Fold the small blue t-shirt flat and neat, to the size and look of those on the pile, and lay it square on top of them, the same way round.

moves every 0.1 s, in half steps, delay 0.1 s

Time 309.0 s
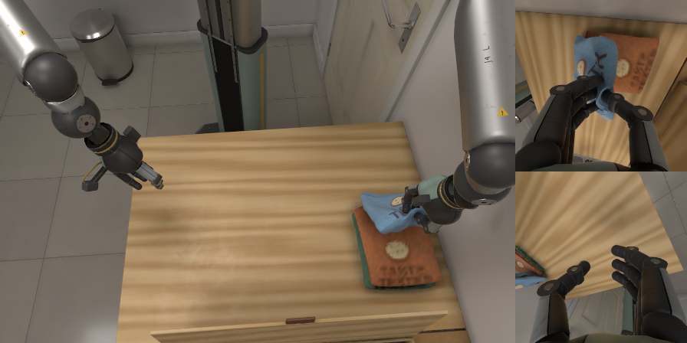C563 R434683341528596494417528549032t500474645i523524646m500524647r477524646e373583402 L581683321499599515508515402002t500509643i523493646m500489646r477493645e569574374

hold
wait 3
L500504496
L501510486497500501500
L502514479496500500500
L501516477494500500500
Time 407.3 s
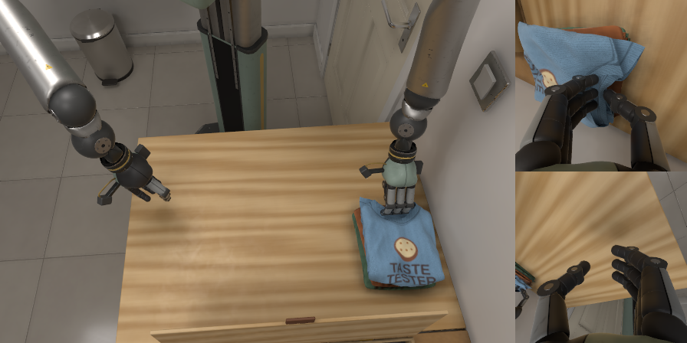C563 R434700341528596494417528549032t500474645i523524646m500524647r477524646e373601402 L580718338503587450496550587004t500511643i523489646m500489646r477490645e570580379

Lt500498500m500502500r500502500
Lt500498500i500502499
hold
Lt500498500m500502500r500502500
Li500502500
Li500502500
Lt500498499i500502500m500503499r500502499
hold
Li500502499
Li500502500
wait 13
L500490506
L499482508
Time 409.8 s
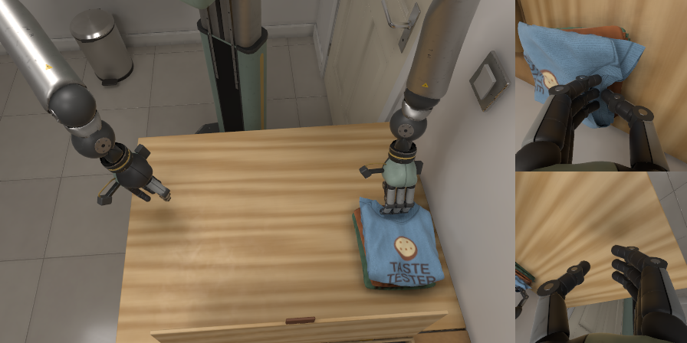C563 R434700341528596494417528549032t500474645i523524646m500524647r477524646e373601402 L580718338503587450496550587000t500509643i523492646m500491646r477492645e570579379

L498478510
L497480514
L496486516
L498492516
L494496519
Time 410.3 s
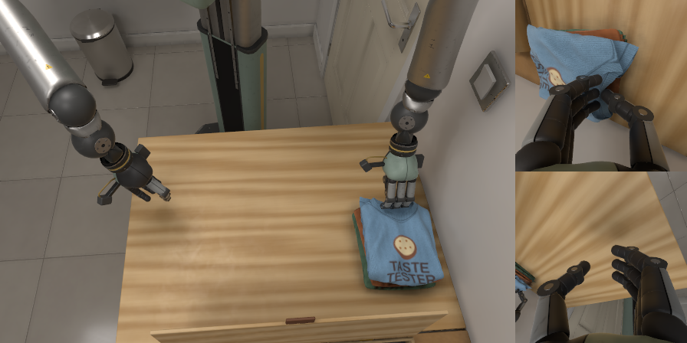C563 R434700341528596494417528549032t500474645i523524646m500524647r477524646e373601402 L579713341503587450496550587000t500509643i523492646m500491646r477493645e570575381

L494498519
L497498514
hold
hold
hold
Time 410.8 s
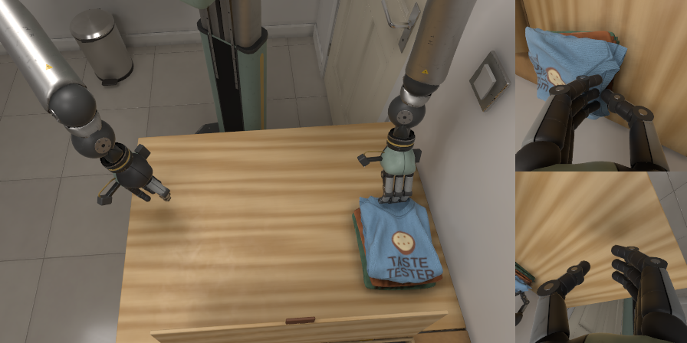C563 R434700341528596494417528549032t500474645i523524646m500524647r477524646e373601402 L579713343503587450496550587000t500509643i523492646m500491646r477493645e570575381

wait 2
L500504504
L500512506
L500514506
L500510506
L500506506
hold
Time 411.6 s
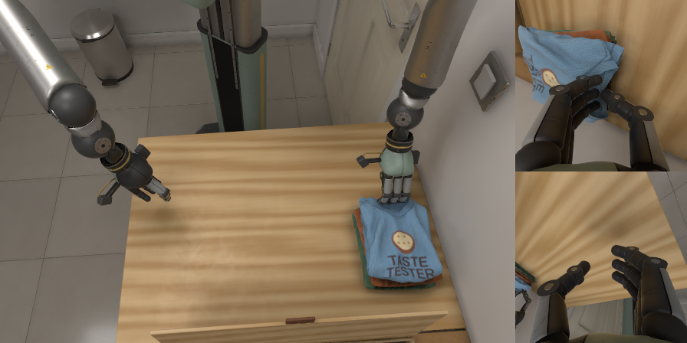C563 R434700341528596494417527549032t500474645i523524646m500524647r477524646e373601402 L579716344503587450496550587000t500509643i523492646m500491646r477493645e570578379

hold
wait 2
L500496504t500499500i500499500m500501500r500499501
L499496508t500508501i500492500m500494500r500492501
L498498510t500516502i500484501m500486501r500484502
L498498510t500519502i500483501m500484501r500483501
